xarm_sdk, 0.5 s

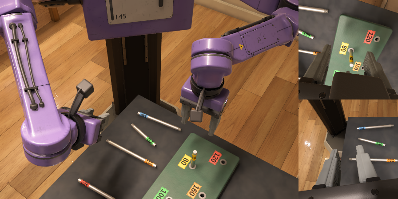R 486 -159 177, -66 37 -65, 50 87 -1, 30. L 513 81 134, 0 -1 -100, 64 77 0, 60. Camera 964 -117 778, -64 11 -76, 17 98 -1
right.set_servo_cartesian([485.6, -158.7, 177.3, -178.9, -49.2, 149.2])
right.set_gripper_position(268)
left.set_servo_cartesian([512.8, 81.5, 134.0, -179.8, 0.5, 140.0])
left.set_gripper_position(546)

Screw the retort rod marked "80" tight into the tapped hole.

right.set_servo_cartesian([485.7, -158.9, 177.2, -178.9, -49.1, 149.2])
left.set_servo_cartesian([479.6, 93.3, 150.4, -179.3, -0.3, 140.0])
